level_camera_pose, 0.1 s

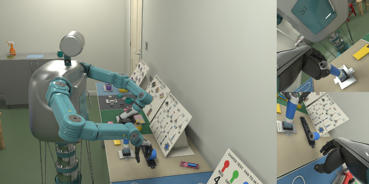R 38 787 1193, 0 100 0, 71 0 70, 44, tips 15 17 124, 23 76 125, 6 76 125. L -58 739 1424, -1 100 -1, 97 1 25, 25, tips 15 -27 124, 24 -67 125, 6 -67 125. Base. Camera 920, 1 34 94, 100 -2 0
R510697548500600500571500570044t500500500i500500500m500500500 L486685606499600499597501525025t500500500i500500500m500500500 B500500500

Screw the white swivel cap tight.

R510697548500600500571500570045i500501500m500499500 L486685606500600500599500514010t503468487i497518494m500515494
